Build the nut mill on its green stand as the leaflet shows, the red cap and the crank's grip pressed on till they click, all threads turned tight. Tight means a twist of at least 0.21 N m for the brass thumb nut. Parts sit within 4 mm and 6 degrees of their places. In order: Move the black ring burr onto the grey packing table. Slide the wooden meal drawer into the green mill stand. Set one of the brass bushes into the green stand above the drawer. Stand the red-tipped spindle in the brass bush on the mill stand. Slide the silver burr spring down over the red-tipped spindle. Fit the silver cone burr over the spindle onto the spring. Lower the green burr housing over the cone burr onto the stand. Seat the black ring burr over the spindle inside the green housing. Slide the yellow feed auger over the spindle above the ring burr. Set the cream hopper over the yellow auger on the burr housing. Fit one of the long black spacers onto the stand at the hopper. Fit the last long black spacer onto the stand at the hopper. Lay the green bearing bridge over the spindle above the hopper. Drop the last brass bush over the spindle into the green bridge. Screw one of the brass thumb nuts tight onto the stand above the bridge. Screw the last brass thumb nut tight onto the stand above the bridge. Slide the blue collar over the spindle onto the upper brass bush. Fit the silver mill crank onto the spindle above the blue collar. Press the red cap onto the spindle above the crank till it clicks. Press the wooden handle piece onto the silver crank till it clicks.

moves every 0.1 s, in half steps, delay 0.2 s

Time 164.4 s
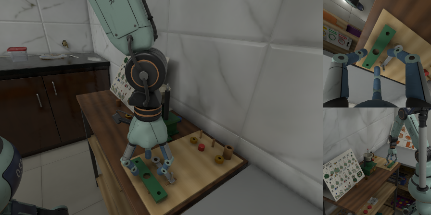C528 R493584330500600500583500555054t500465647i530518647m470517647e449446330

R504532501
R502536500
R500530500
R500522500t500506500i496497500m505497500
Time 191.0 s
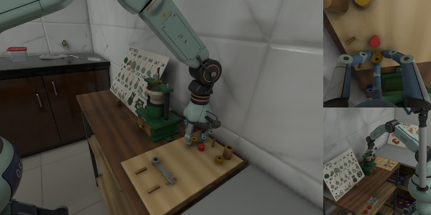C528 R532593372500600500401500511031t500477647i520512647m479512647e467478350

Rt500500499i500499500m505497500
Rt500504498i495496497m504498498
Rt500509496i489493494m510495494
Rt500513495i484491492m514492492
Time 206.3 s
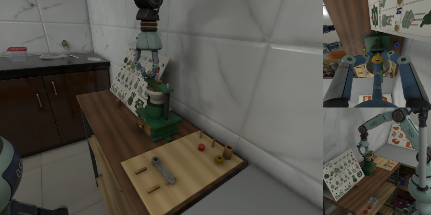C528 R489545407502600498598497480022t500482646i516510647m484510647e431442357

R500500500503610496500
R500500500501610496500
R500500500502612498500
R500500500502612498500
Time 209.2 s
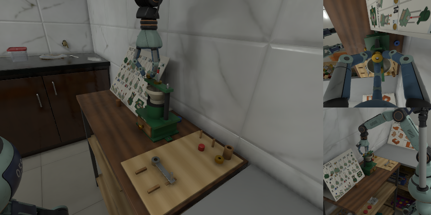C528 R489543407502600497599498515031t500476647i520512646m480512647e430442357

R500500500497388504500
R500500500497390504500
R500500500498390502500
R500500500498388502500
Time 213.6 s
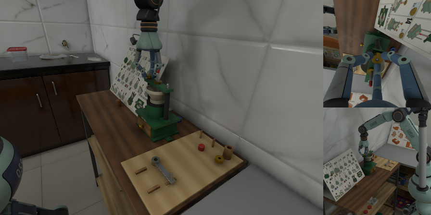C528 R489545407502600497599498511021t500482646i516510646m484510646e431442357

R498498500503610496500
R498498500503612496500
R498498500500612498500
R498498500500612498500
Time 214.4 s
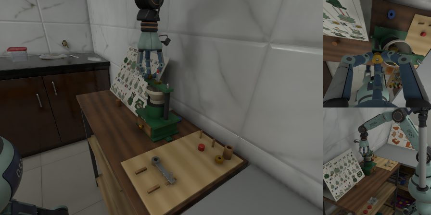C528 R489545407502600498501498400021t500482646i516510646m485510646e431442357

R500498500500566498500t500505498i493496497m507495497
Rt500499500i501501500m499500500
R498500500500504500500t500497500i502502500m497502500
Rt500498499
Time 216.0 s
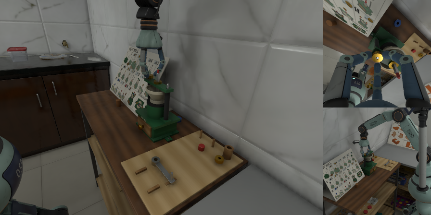C528 R489544407502600498575497434030t500477646i520512646m481512646e430441357

R500500500497390504500
R500500500498394502500
R500500500498392502500
R500500500497392504500
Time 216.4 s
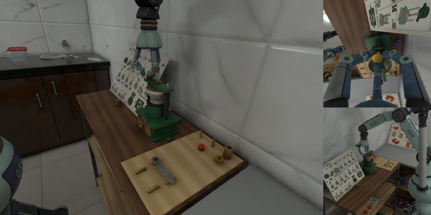C528 R489544407502600497600498509031t500477647i520512646m480512646e430442357

R500500500497392504500
R500500500497392504500
R500500500497390504500
R500500500498392502500
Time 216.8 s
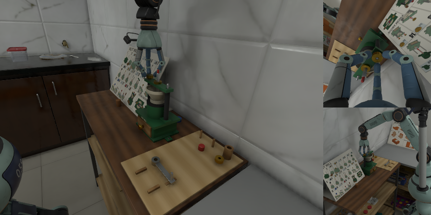C528 R489544407502600497562501578031t500477647i520512646m480512646e430442357

R500500500498392502500
R500500500497392504500
R500502500497390504500
R500504500497392504500
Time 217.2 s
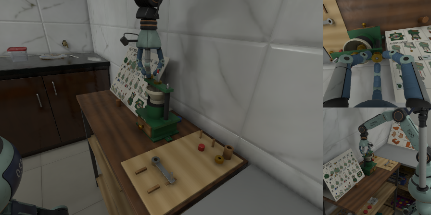C528 R489544407502600497486503599031t500477647i520512646m480512646e430442357

R500506500497392504500
R500506500498400502500t500505500i496498500m503497500
R500504500500438500500
R500500500500476500500t500505500i496498500m504498500
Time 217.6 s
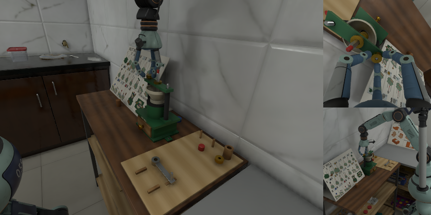C528 R489545407502600497419503558031t500477647i520512646m480512646e431442357

R500500500t500499500i496497500m500501500
Rt500505498i495497498m505497498
Rt500514494i485491492m516491492
Rt500518491i481489488m521488488
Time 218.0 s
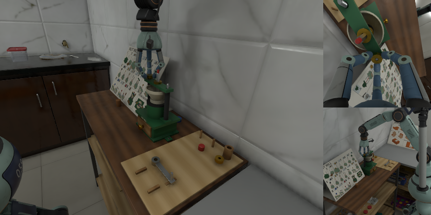C528 R489545407502600497409503542024t500480647i516509647m482510646e431442357

Rt500517492
Rm519489489
Ri482489489
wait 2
R500500500502548500500
R498500502502596498500
R498500502503612496500t500517492i480489488m520488488
R498500500503614496500t500519490i478487486m522486486
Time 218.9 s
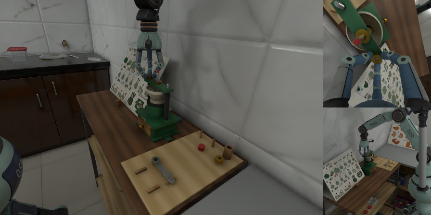C528 R489545407502600497422503563022t500481646i516509646m484510646e431442357

R498500500502614498500t500521488i476486483m524485483
R498500502502614498500t500522488i475486482m526484482
R498500502502614498500
R498498500503612496500i475486483
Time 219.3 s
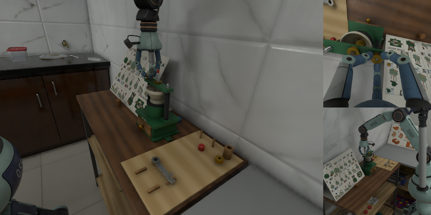C528 R489545407502600497496503600021t500481646i515509646m484510646e431442357

R500498500503614496500
R498498500502610498500
R498498500502594498500
R498500502500574498500
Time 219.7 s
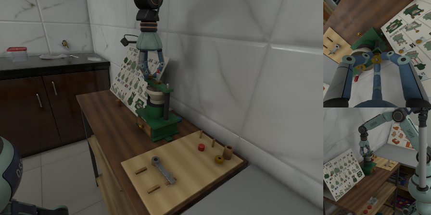C528 R489545407502600497579500561021t500482646i515509646m483510646e431442358

R498498502500560498500
R498498500502552498500
R498498500502550498500i475485483m526482481
R498498502500550498500
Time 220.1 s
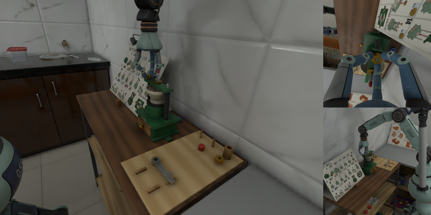C528 R489545407502600497598499522021t500482646i515509646m484510646e431442358

R500498502500550498500
R498498502500546498500
R498498502500534498500
R500498502500524500500t500520489i473487482m524480481
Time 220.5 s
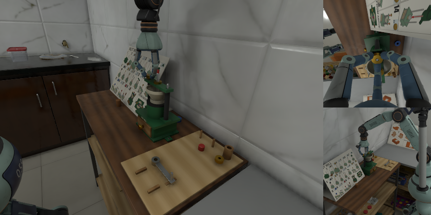C528 R489545407502600497599498485021t500482646i516509646m484511646e431442358

R500498502502518500500
R498500500500492500500
hold
hold
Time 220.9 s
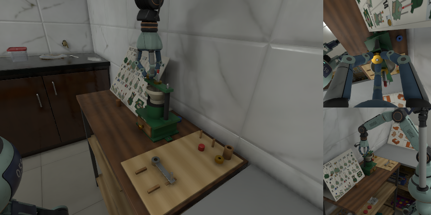C528 R489545407502600497595498469021t500482646i516508646m485511646e431442358

hold
Rt500520490i473487482m524479481
R498500500500510500500
R498500500500528498500
R498500500500542498500
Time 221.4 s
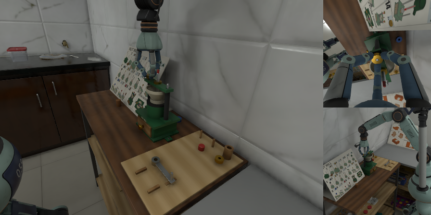C528 R489545407502600497597497474021t500482646i516509646m484511646e431442358

R498500500500548498500
R500500500500544498500
R500500502500532498500i471489482m523478481
R500500502500522500500
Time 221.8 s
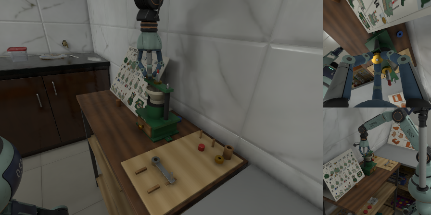C528 R489545407502600497584496446021t500482646i516508646m485511646e431442358

R500500500500514500500
R500500500500510500500i471491482m522477481
R498500502500508500500
R498500502500506500500
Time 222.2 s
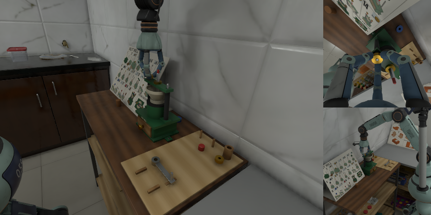C528 R489545407502600497575496434021t500482646i517507646m485511646e431442358

R500500500500506500500
R500500500500508498500i470492482m522476481
R500500502500508498500
R500500500500498500500
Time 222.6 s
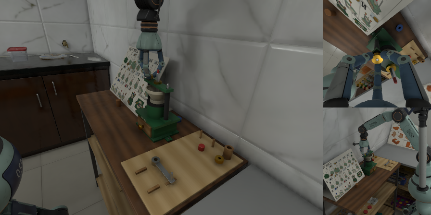C528 R489545407502600497573496432021t500482646i517508646m485511646e431442358

hold
hold
Ri470493482m522476481
hold
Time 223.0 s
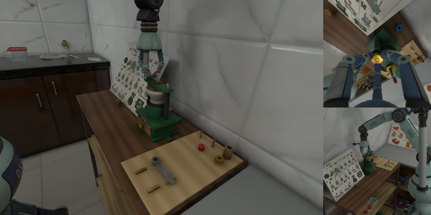C528 R489545407502600497574496432021t500482646i516508646m484510646e431442358

R500500500500504500500
R500500500500514500500
R500500500500520500500
R500500500500514500500
hold
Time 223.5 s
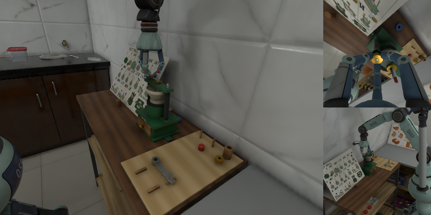C528 R489545407502600497568497427021t500482646i516509646m484510646e431442358

Ri470493482m522476481
hold
Rt500515493i478494488m517482487
Rt500504498i493499497m505494497
Rt500499500i501501500m499501500
Rt500497500i502502500m497501500
Rt500495500i504503500m495502500
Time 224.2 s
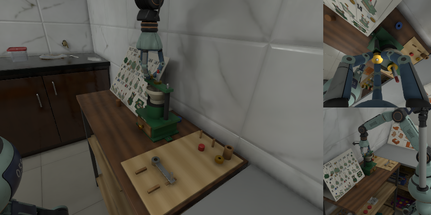C528 R489545407502600497567497426023t500481646i517509646m484511646e431442358

R500500500500502500500t500494500i504504500m495501500
Rt500496500
hold
hold
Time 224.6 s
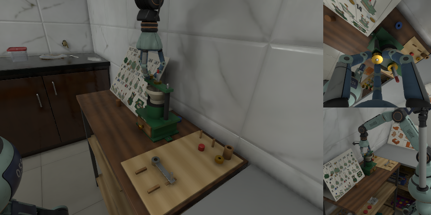C528 R489545407502600497566497425034t500475646i521512646m479513646e431442358

hold
R500482500
R503462496t500497500i503501500m497502500
R518440481500490500500
R537430464500476502500i502501500
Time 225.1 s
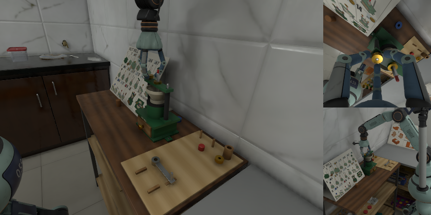C528 R490542407502600497566497425036t500474646i523513646m477513646e430441357

R556438444500462502500
R569460430500452502500
R576486425500444502500
R578512423500442502500
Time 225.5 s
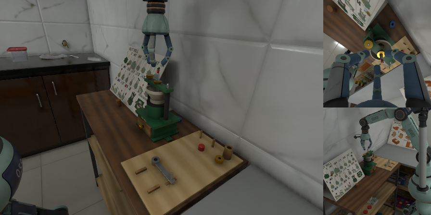C528 R499529398501600497581497441042t500471646i525514646m475515646e431439351

R573540427500448500500
R568560432500454500500
R563572439500458500500
R560578440500458500500
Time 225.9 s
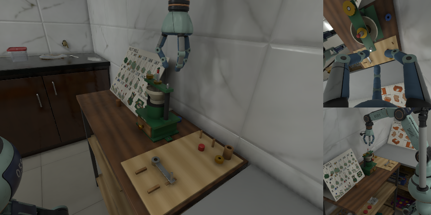C528 R514534381501600499597499477042t500471646i525514646m475515646e441445347

R559580440500458500500
R558580442500460500500
R558580442500460498500
R558580442500458498500
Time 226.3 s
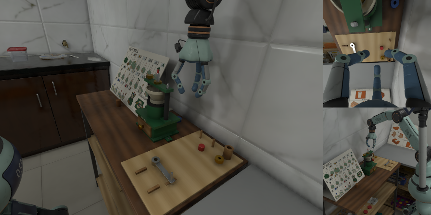C528 R528551368500600499600500508042t500471646i525514646m475515646e453455344

R558578442500458500500
R558578442500460500500
R551576447500464498500
R543574455500468498500
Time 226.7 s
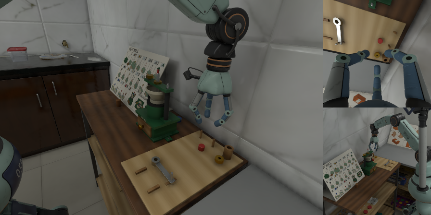C528 R540568355499600500592501538042t500471646i525514646m475515646e465469339

R525558474500482498500
R508542491
R500520500
hold
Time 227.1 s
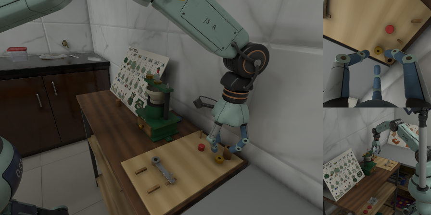C528 R547582348500600500584500555042t500471646i525514646m475515646e471480336

R500500500
hold
hold
hold
hold
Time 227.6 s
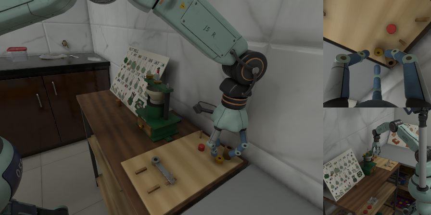C528 R548584348500600500584500554042t500471646i525514646m475515646e471481336

R502510500500498500500
R506522501
R506532501
R504536501500498500500
R502532500
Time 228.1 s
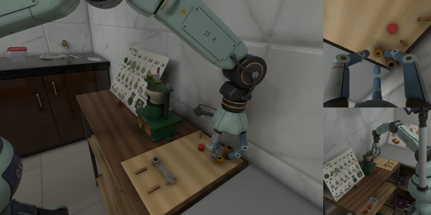C528 R548588348500600500583500555042t500471646i525514646m475515646e473484337

R500522500t500504500i496498500m504498500
hold
R500504502t500504500i496498500m504498500
Rt500504500i496498500m504498500
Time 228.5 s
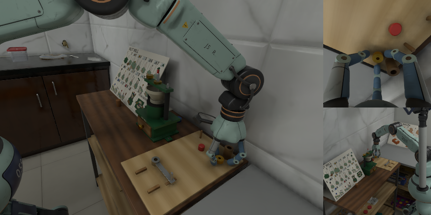C528 R548593348500600500583500556037t500474646i522513647m477513646e474487337

R500500500t500504500i496498500m504498500
Rt500504500i496498500m504497500
Rt500504500i496497500m504497500
Rt500504500i496497500m504497500
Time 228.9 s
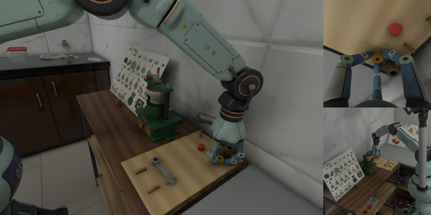C528 R549593348500600500583500556026t500479646i518511647m482511647e474487337

Rt500501500i498499499m501499499
Rt500505497i492496496m507496496
Rt500510495i487492492m513493493
Rt500513494i484490491m516491491
